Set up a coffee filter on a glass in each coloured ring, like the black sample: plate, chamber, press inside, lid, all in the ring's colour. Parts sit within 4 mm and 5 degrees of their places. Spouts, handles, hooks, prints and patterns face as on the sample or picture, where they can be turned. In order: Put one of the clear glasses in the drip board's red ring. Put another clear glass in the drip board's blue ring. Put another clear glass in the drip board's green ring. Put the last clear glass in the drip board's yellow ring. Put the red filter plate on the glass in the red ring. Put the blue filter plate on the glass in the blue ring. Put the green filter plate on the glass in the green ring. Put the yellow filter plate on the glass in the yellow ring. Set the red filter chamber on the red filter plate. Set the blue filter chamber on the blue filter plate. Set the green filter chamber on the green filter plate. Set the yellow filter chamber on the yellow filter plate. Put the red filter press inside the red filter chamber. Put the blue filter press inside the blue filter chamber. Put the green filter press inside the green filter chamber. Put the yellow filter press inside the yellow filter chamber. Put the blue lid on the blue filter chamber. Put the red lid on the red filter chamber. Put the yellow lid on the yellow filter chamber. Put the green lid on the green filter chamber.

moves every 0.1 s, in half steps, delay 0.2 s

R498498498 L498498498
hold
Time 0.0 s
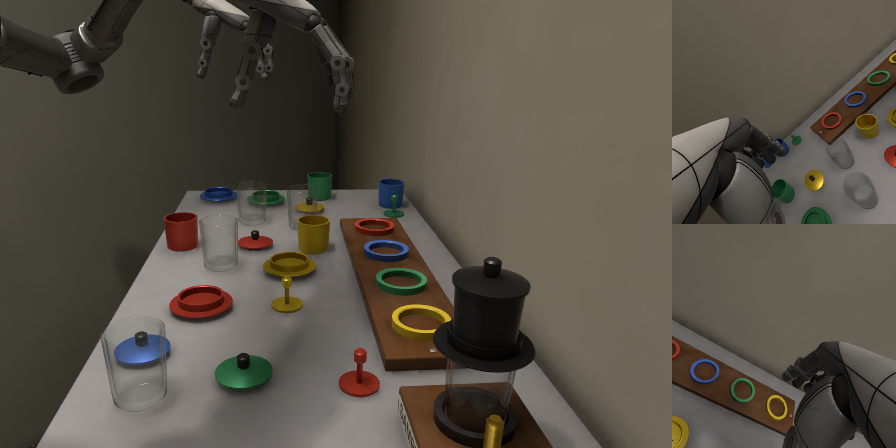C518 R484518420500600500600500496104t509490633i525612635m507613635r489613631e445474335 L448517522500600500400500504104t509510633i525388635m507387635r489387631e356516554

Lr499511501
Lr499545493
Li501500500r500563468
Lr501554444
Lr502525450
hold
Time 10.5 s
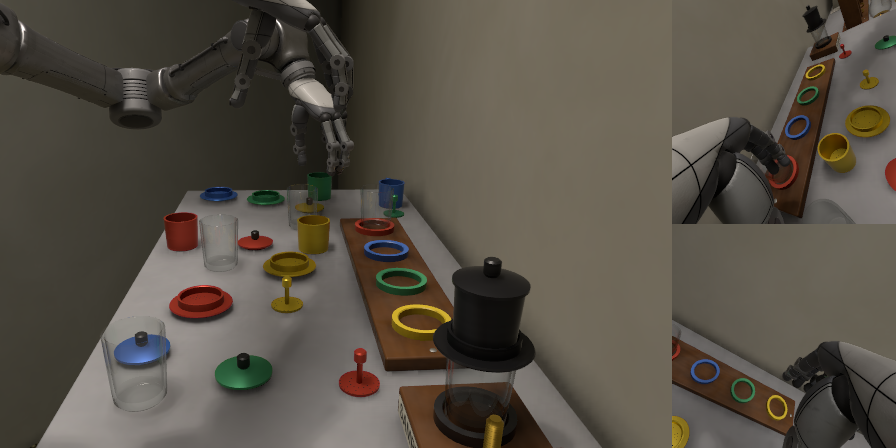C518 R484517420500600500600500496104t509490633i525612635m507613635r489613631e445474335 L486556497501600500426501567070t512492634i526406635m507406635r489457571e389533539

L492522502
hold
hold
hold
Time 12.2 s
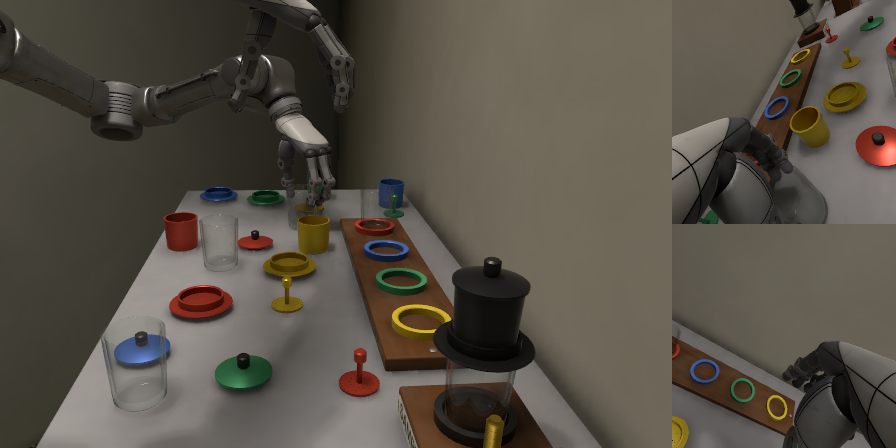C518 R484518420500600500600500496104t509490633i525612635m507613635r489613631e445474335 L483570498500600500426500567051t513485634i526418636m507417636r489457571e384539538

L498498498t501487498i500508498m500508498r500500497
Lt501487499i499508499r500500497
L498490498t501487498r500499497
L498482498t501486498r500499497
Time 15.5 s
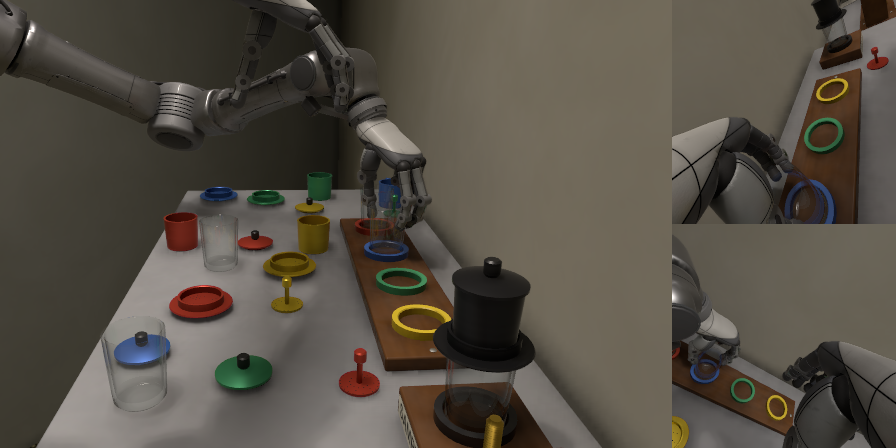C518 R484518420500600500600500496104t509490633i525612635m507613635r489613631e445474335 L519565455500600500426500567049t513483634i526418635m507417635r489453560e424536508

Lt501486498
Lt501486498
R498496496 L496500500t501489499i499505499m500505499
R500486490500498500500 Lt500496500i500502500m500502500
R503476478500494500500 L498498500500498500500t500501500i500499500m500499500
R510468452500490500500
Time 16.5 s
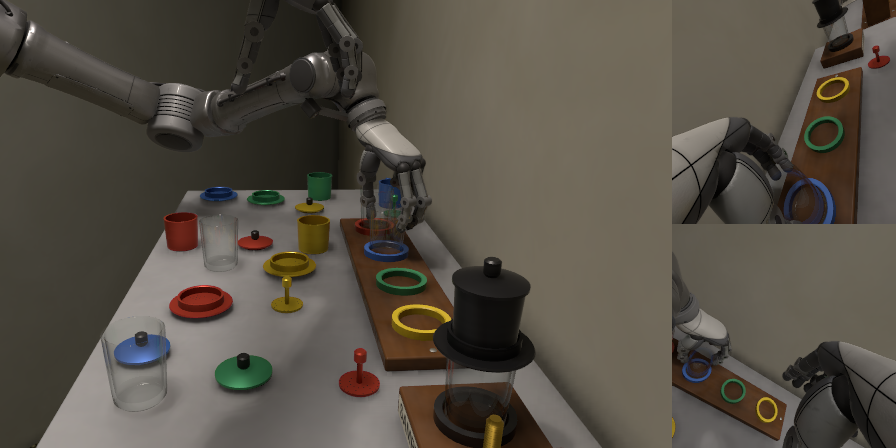C518 R487511409500600500600500505104t509490633i525612635m507613635r489613631e442472320 L519565455500600500425500567053t513485634i527416636m507415636r489453560e424536508

R523484397500484500500 L480444497500510500500t499508500i499490500m500491500r500501506
R525492397500484500500 L454448494500518500500t499505500
R527496397500484500500 L428460493500524500500r500501506
R524504403500484500500 L408476492500528500500r500502504
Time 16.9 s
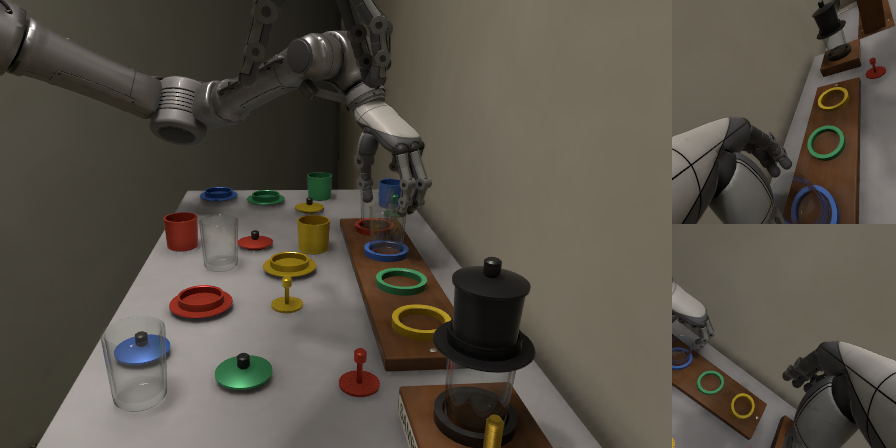C518 R493508387500600500599500517104t509490633i525612635m507613635r489613631e435475300 L516556455500600500429500570068t512492634i526408636m507408636r489454565e424532511

R522510413500484500500 L399486490500530500500r500502504
R515518437500488500500 L395494491500530502500
R508520464500494500500 L395500491498530504500e459516530
R501514486 L395508491498530504500
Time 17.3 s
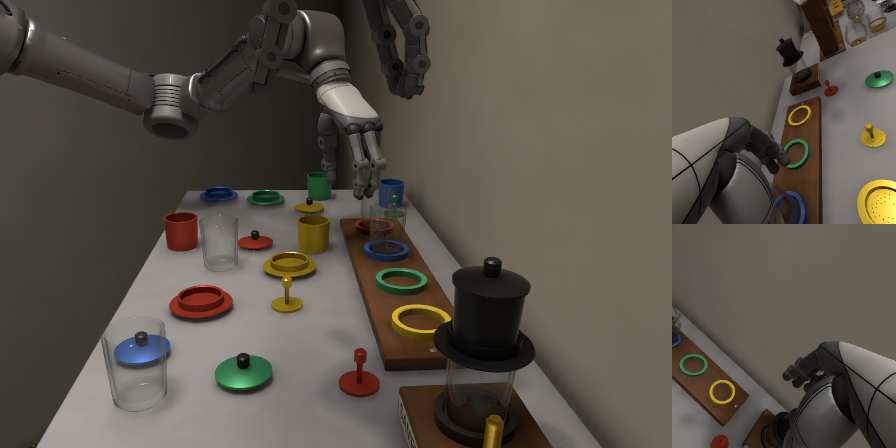C518 R499509367500600500596500529104t509490633i525612635m507613635r489613631e428479287 L497551453502600501445500583071t511493634i526406636m507406636r489456570e415534521

L395512491500530502500
L395516491500530502500
L397520491500530502500
L405526490498528502500
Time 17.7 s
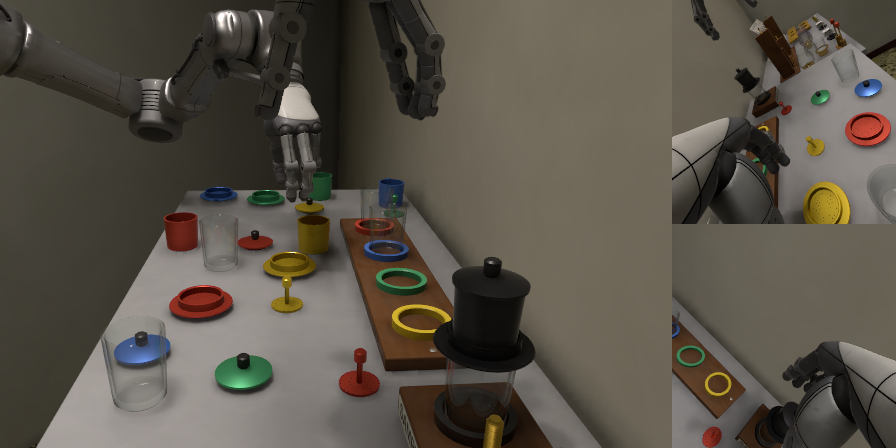C518 R500512364500600500595500530104t509490633i525612635m507613635r489613631e428480286 L475553451502600501464500593071t511493634i526406636m507406636r489457571e405537527

L418530492498526504500
L442530495500520504500
L466524496500514502500
L486514499
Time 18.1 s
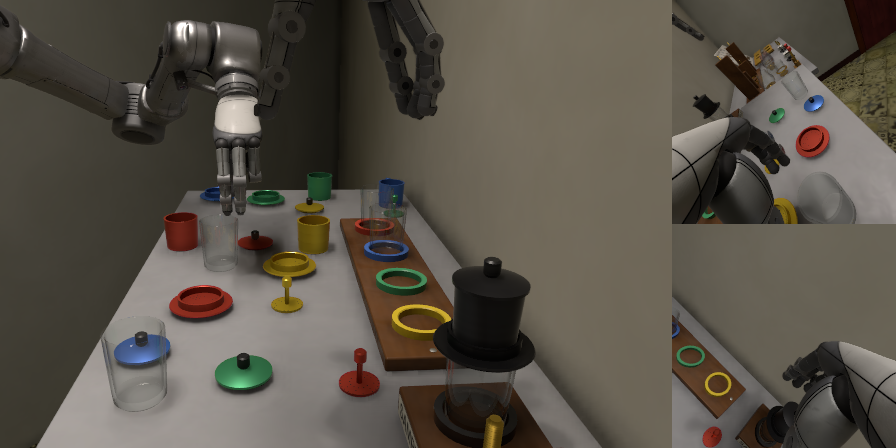C518 R500512364500600500595500530104t509490633i525612635m507613635r489613631e428480286 L457559449501600500483500599071t511493634i526406636m507406636r489457571e396540532

hold
hold
hold
L498498498
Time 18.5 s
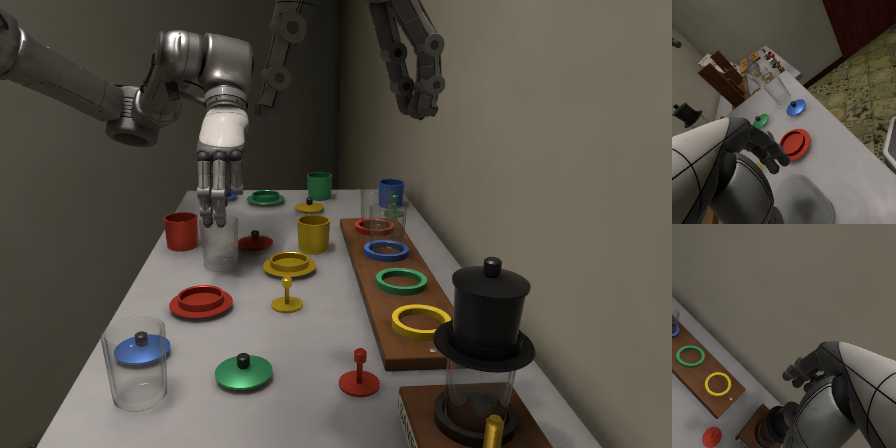C518 R500512364500600500595500530104t509490633i525612635m507613635r489613631e428480286 L454561449500600500487500599071t511493634i526406636m507406636r489457571e395540532

hold
R496496498
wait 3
L500512498t500497500i500503500m500504500
L500528498t501496500i500505500m500505500
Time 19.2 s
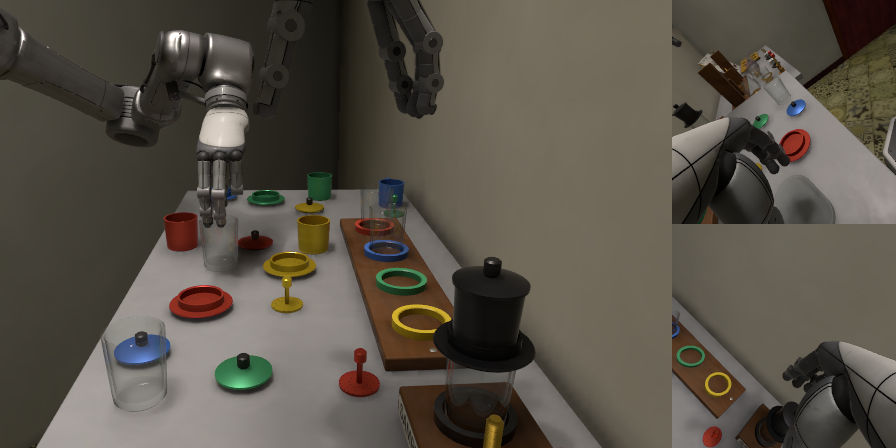C518 R499511364500600500595500530104t509490633i525612635m507613635r489613631e428480286 L454561449500600500487500599071t511493634i526406636m507406636r489457571e395540532

L500534498t501496500m500505500e491524488
L498530500t501496500i500505500m500505500
L498520500t501496500i500505500m500505500
L498512500t501496500i500505500m500506500
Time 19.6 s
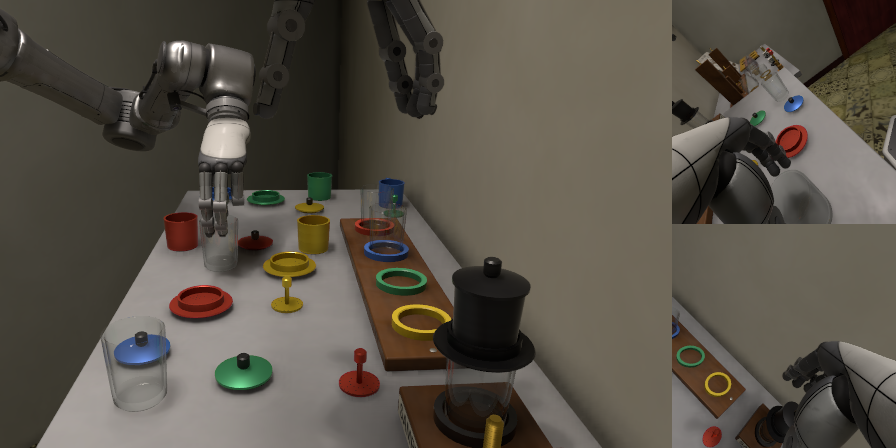C518 R500511364500600500595500530104t509490633i525612635m507613635r489613631e428480286 L454567449500600500487500599062t512489634i526410636m507411636r489457571e393544531

Lt501496500i500505500m500506500
Lt501496500i500505500m500506500
Lt500501500i500505500m500501500
Li500502500
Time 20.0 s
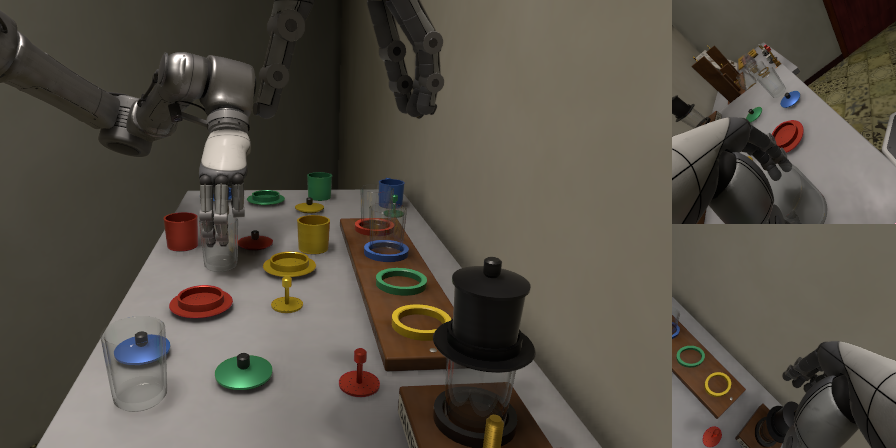C518 R500511364500600500595500530104t509490633i525612635m507613635r489613631e428480286 L454570449500600500487500599052t513485634i526417636m507417636r489457571e392545530

Lt500494500m500503499
Lt501488499i500503499m500506498r500500497
Lt501484498i499505499m499507498
Lt501486498i499506499r500500497
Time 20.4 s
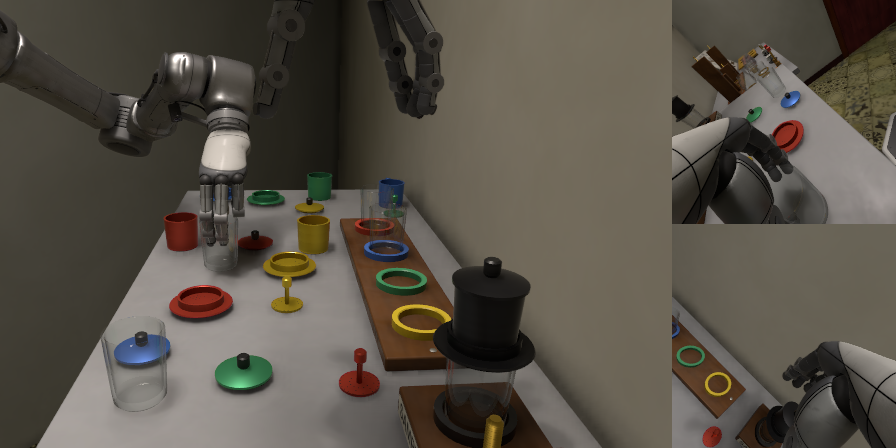C518 R500511364500600500595500530104t509490633i525612635m507613635r489613631e428480286 L454570449500600500487500599051t513486634i526419636m507418636r489457571e392545530

Lt501486498i499507499m500508498r500500497
L498492498t501487498r500500497
L500484498t501487498r500499497
L508470496500498500500t501486498r500499497
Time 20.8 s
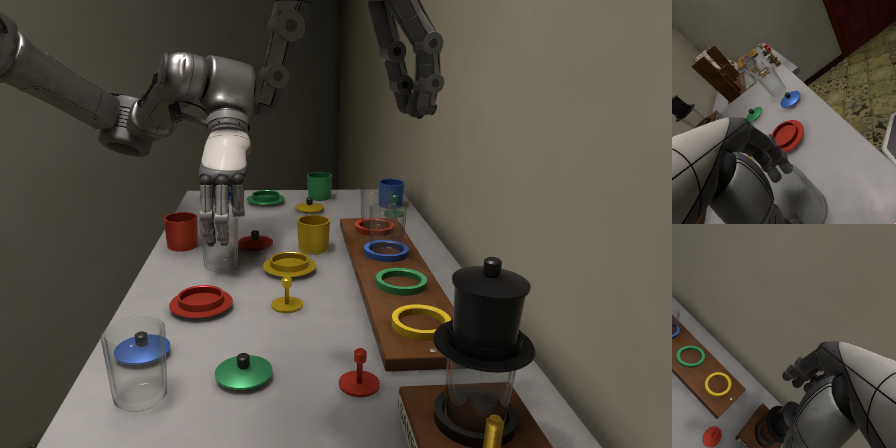C518 R500512364500600500595500530104t509490633i525612635m507613635r489613631e428480286 L454570449500600500487500599048t513483634i526418635m507419635r489456566e392545530

L524458491500494500500t501486498r500499497
L551454482500490500500t501486498r500499497
L575456473500488500500t501486498
L591464468500486500500t501486498r500499498
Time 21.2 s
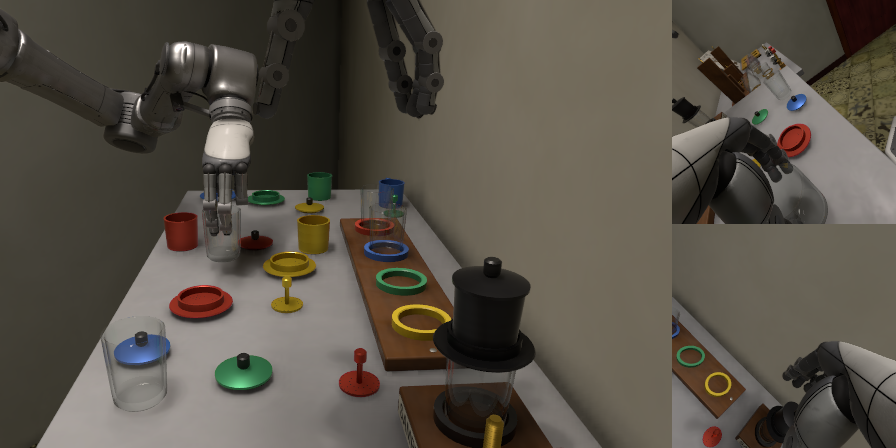C518 R499511364500600500595500530104t509490633i525612635m507613635r489613631e428480286 L458563448500600500484500599048t513484634i526419635m507419635r489455563e399542528

L597474466500486500500t500486498r500499499
L597480466500486498500t500486498r500499499
L597484466500486498500t500486498e567490435
L599490466500486498500t500486498
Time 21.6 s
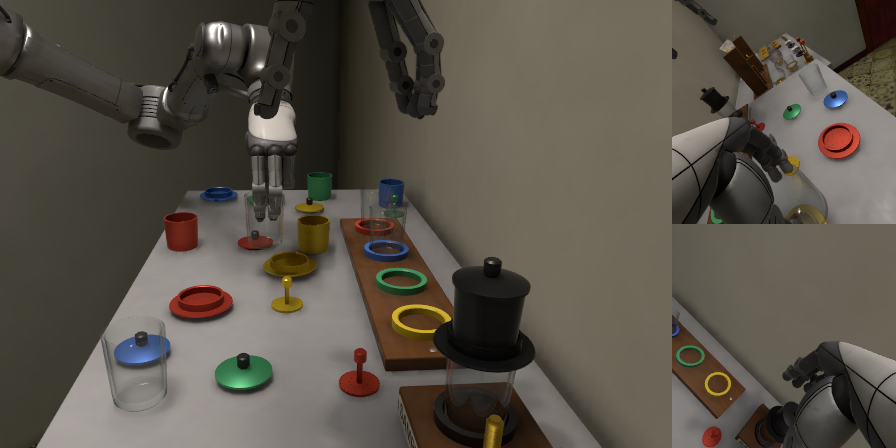C518 R500512364500600500595500530104t509490633i525612635m507613635r489613631e428480286 L478557441499600500474500597048t513484634i526419635m507419635r489454560e415538518

L598494464500486496500t500486498
L598498464500484496500t500486498
L599502466500484498500t500486498
L595510468502486498500t500486498
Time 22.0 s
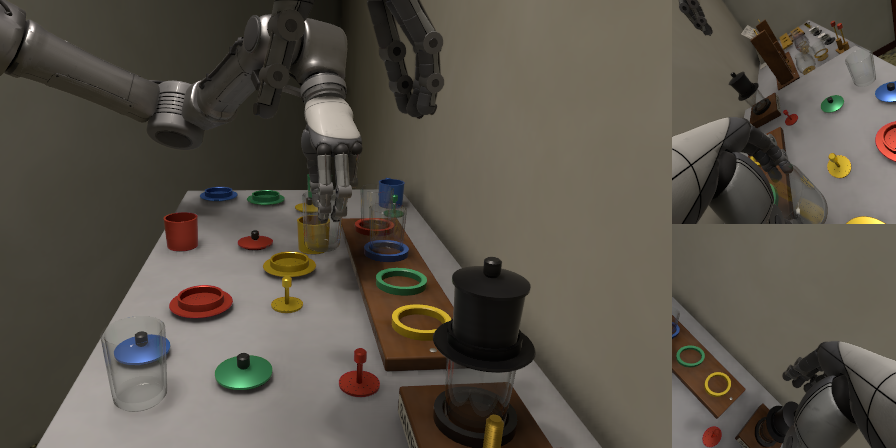C518 R500512364500600500595500530104t509490633i525612635m507613635r489613631e428480286 L500555434499600500465500594048t513484634i526419635m507419635r489454560e428534504

L583516470502488496500t500486498
L557520479500490496500t500486498
L532520489500494496500t500486498
L512512497t500486498
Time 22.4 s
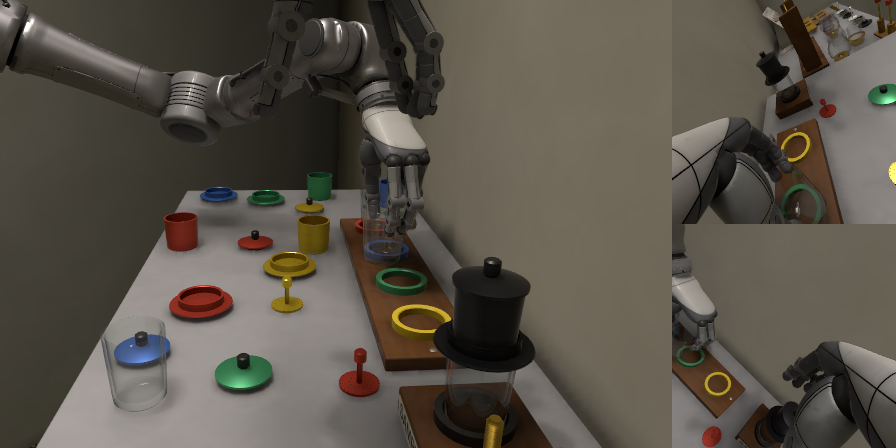C518 R500512364500600500595500530104t509490633i525612635m507613635r489613631e428480286 L517557428498600500457499590048t513484634i526419635m507419635r489454560e436530492

L500504500t500486498
L498500502500498498500t500486498
Lt500486498
Lt500486498
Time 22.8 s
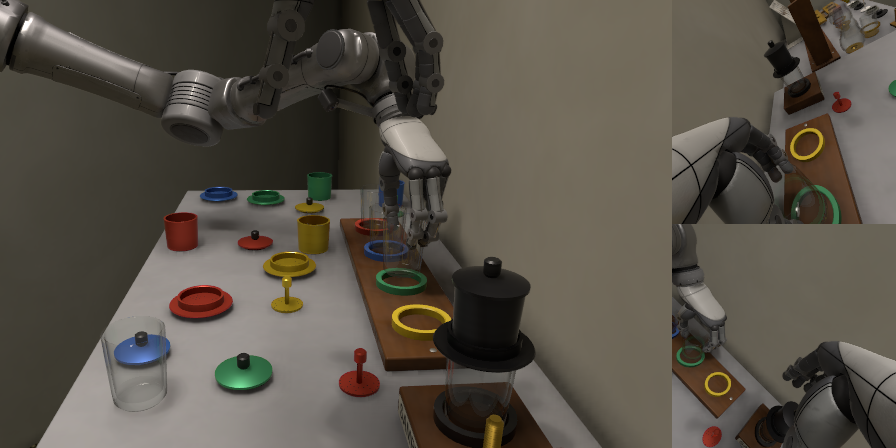C518 R499511364500600500595500530104t509490633i525612635m507613635r489613631e428480286 L522560426500600500454500589048t513484634i526419635m507419635r489454560e437530489

Lt500486498
Lt500486498
L496498502t500486498
Lt500486498
Lt500486498
Lt500486498
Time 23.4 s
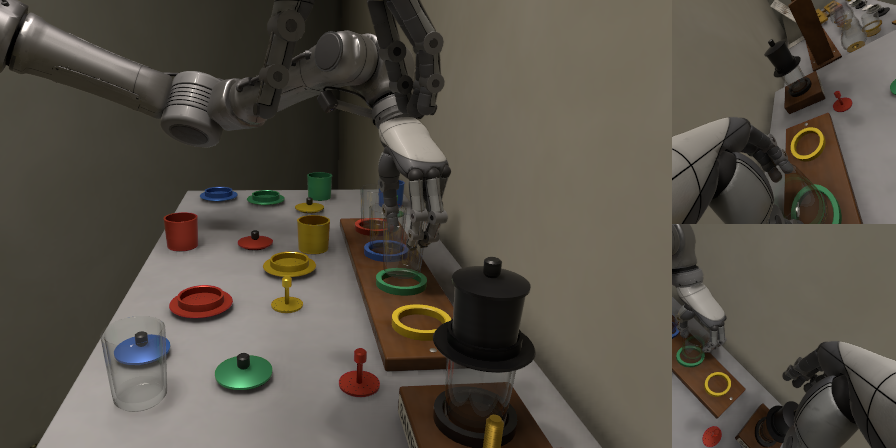C518 R500512364500600500595500530104t509490633i525612635m507613635r489613631e428480286 L522561426500600500454500589048t513484634i526419635m507419635r489454560e437530489

Lt500486498
Lt500486498
L498500500t500486498
L496508500t500486498
L496514500t500486498
L498516500t500486498
L498514500t500486498
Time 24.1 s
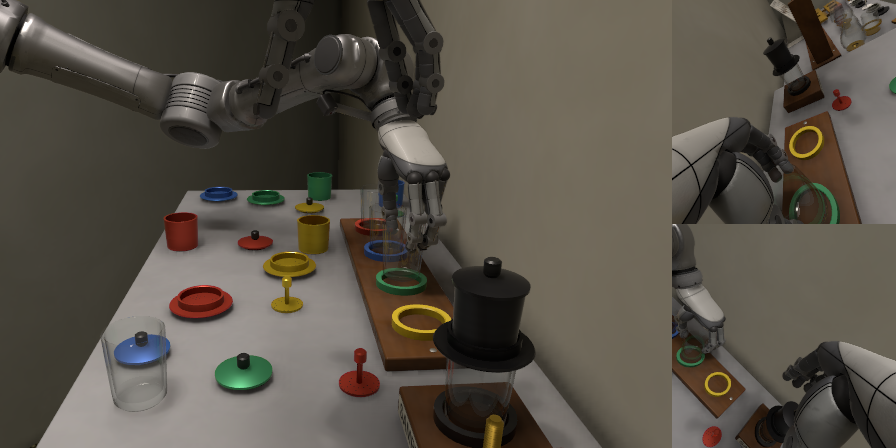C518 R500512364500600500595500530104t509490633i525612635m507613635r489613631e428480286 L522563426500600500454500589048t513484634i526419635m507419635r489454560e436531489

L498510500t500486498
Lt500486498
L496498500t500486498
Lt500486498
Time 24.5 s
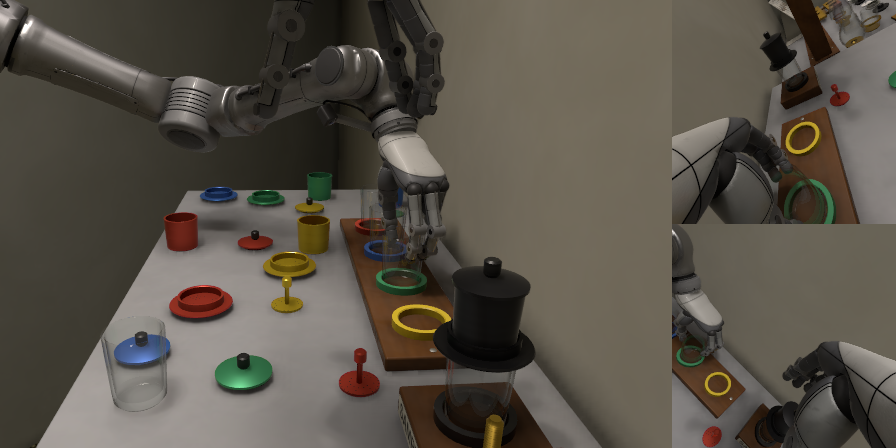C518 R500511364500600500595500530104t509490633i525612635m507613635r489613631e428480286 L522565426500600500454500589048t513484634i526419635m507419635r489454560e436532489

Lt500486498
Lt500486498
Lt500493499i500503499m500504499
L498500500500498500500t500499500i500501500m500501500
Lt500501500i500499500m500499500
hold
L498490502t500501500i500499500m500499500
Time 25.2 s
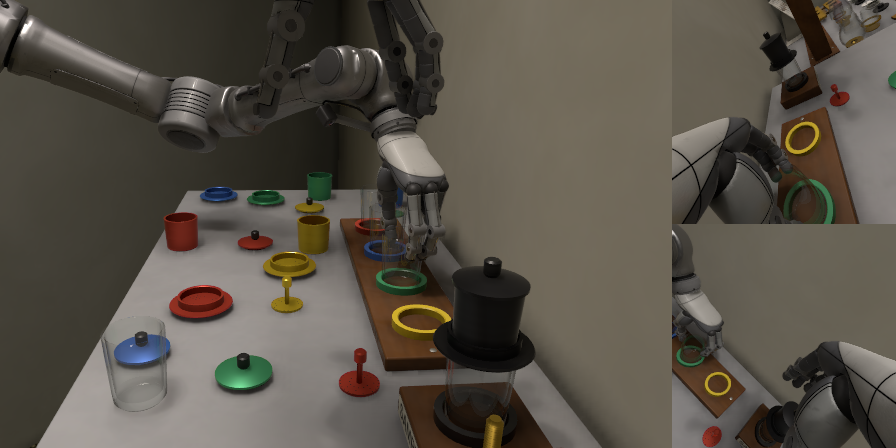C518 R500511364500600500595500530104t509490633i525612635m507613635r489613631e428480286 L522565426500600500453500588050t513485634i526418635m507419635r489454560e436532489

L498476502i500498500m500498500
L494460498t499504500i500495500m500495500r500500501
L488450493500504500500t499507500i500491500m500490500r500502505
L471450477500508500500t499507500i500490500m500490500r500503507
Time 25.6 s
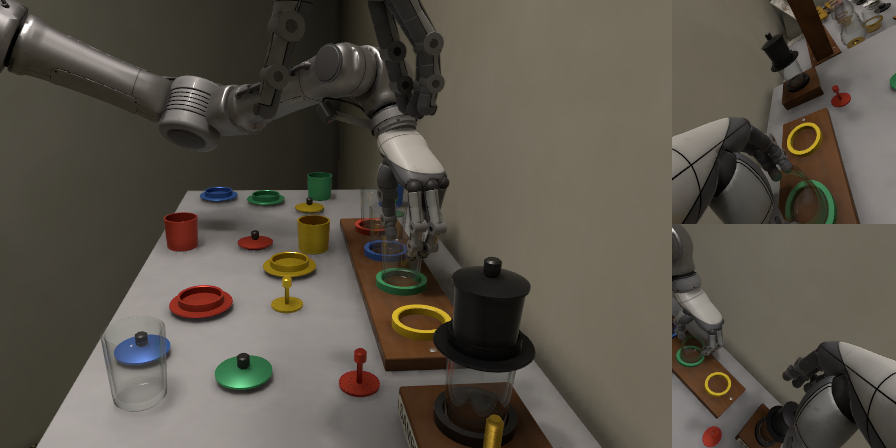C518 R500512364500600500595500530104t509490633i525612635m507613635r489613631e428480286 L522562426500600500453500588054t513486634i526416635m507416635r489454560e437531489

L448458458500512500500t499504500r500503507
L431470441500516500500t500501500r500501506
L421480433500516500500t500499500
L417488432500518502500r500500503
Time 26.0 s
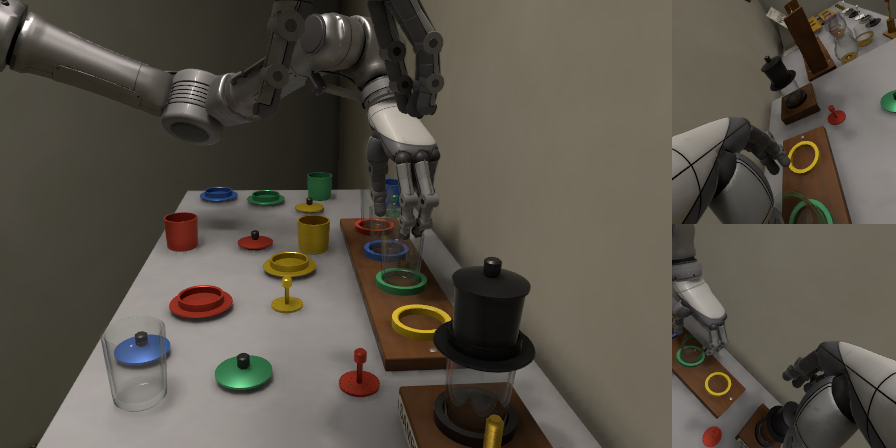C518 R500512364500600500595500530104t509490633i525612635m507613635r489613631e428480286 L514553420501600500459500591071t511493634i526406635m507406635r489457568e437530490

L417494432500518502500
L419498432500518502500
L417502430500516502500
L417504430498516502500
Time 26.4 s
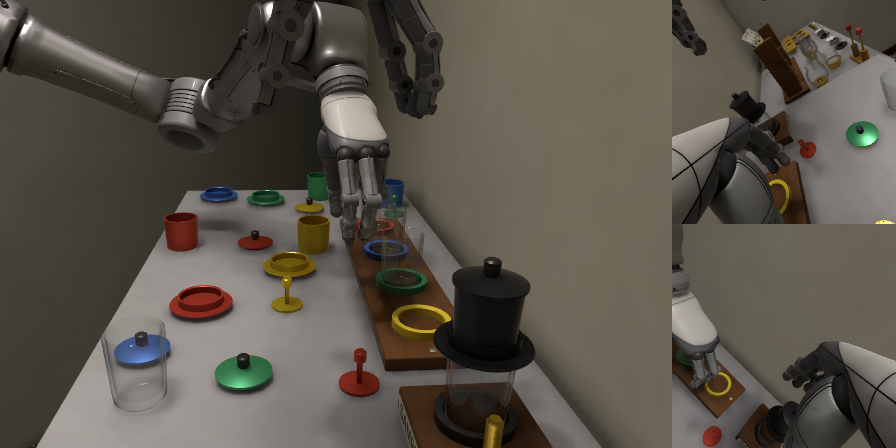C518 R500511364500600500595500530104t509490633i525612635m507613635r489613631e428480286 L497551405501600500471500596070t512492634i526406635m507406635r489457571e436534487

L417504432498518500500
L417506432500518500500
L419510432500518502500
L419512434500516502500
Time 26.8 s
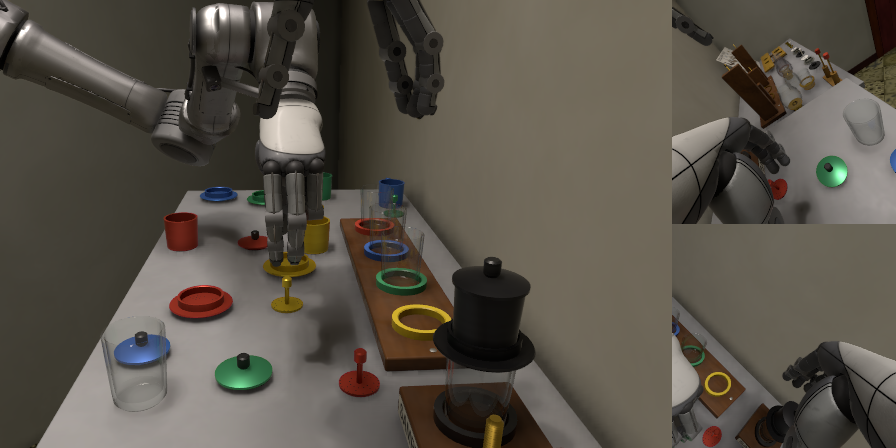C518 R500512364500600500595500530104t509490633i525612635m507613635r489613631e428480286 L482552392501600500481500598070t512492634i526406635m507406635r489457571e435538483

L419514434498516502500
L421518435498516500500
L427524441500516500500
L442526453500514500500
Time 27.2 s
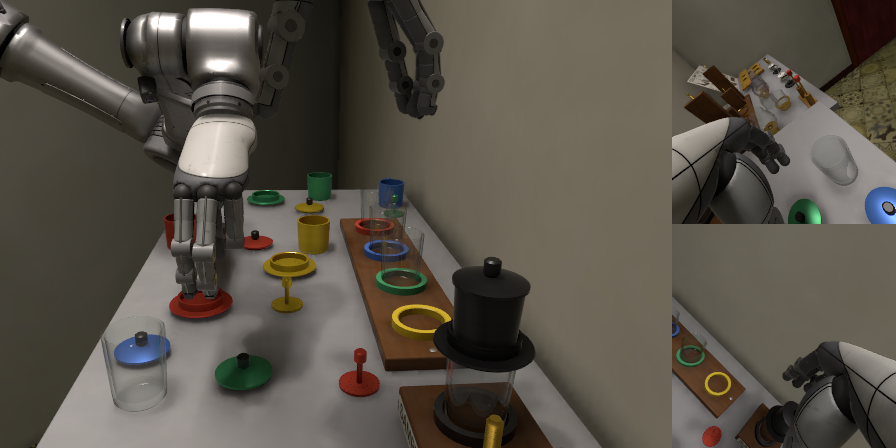C518 R500512364500600500595500530104t509490633i525612635m507613635r489613631e428480286 L463555376500600500495500600070t512492634i526406635m507406635r489457571e434543473

L463524470498510500500
L479516487
L492506498
hold
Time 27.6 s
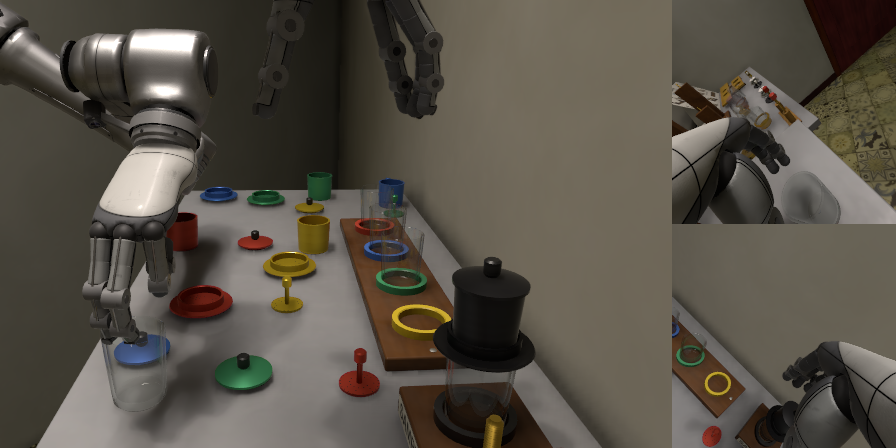C518 R500512364500600500595500530104t509490633i525612635m507613635r489613631e428480286 L452561366500600500504500600070t512492634i526406635m507406635r489457571e433546468

L498498502
hold
L496506502t501497500i500504500m500504500
L496520504t501495500i500506500m500505500
L496530504m500505500
